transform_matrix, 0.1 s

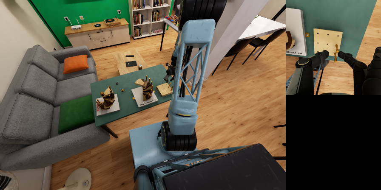R 590 -250 910, 0 0 -100, 20 -98 0, 27, tips 0 -26 176, 30 124 157, 0 24 178, -30 124 158. Base. Camera 9 185 1638, 54 -14 -83, -25 -97 0
matrix: 0.981 0.196 -0.003 0.590 0.196 -0.981 0.003 -0.250 -0.003 -0.004 -1.000 0.910; gripper: 0.027; thumb: 0.000 -0.026 0.176; index: 0.030 0.124 0.157; middle: 0.000 0.024 0.178; ring: -0.030 0.124 0.158
base: 0.000 0.000 0.000

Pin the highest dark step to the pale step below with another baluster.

matrix: 0.980 0.201 0.001 0.586 0.201 -0.979 0.006 -0.268 0.002 -0.006 -1.000 0.894; thumb: 0.000 -0.027 0.176; index: 0.030 0.125 0.157; ring: -0.030 0.125 0.156
